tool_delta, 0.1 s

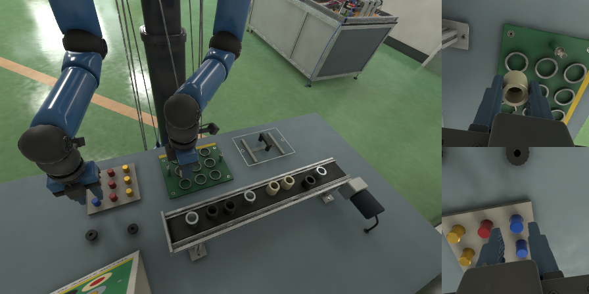R -297 550 249, 0 100 0, -92 0 -39, 32. L -48 509 331, 1 100 0, -39 0 92, 30. Base. Camera 614, 9 76 64, 99 -12 0

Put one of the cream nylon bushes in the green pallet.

R500500500 L500500509500500500470 B500500500
